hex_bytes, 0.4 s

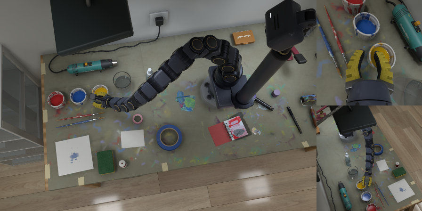R -273 1187 417, -70 63 34, 33 -14 93, 25. Camera 1227, 0 95 31, 100 0 0

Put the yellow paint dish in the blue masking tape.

7FD802805800800800FF2
